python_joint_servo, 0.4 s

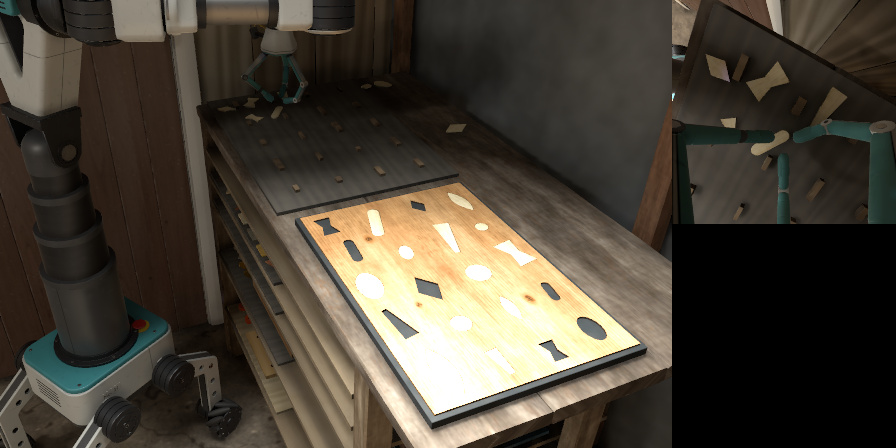R joints 90 45 -99 114 85 -81 103, 533 -156 11, -3 2 -100, 84 -55 -4, 28, tips 0 -20 167, 17 10 167, -18 10 167. Torso joints 337. Base. Camera -651 -1197 716, 67 49 -56, 59 -81 0
arm.servo_j([1.568, 0.789, -1.728, 1.998, 1.492, -1.407, 1.796])
arm.gripper.move(0.028)
arm.move_thumb(0.000, -0.020, 0.167)
arm.move_index(0.017, 0.010, 0.167)
arm.move_middle(-0.018, 0.010, 0.167)
torso.move(0.337)
base.move(0.000, 0.000, 0.000)

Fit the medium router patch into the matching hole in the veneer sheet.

arm.servo_j([1.562, 0.787, -1.731, 1.995, 1.485, -1.405, 1.791])
arm.move_index(0.018, 0.010, 0.168)
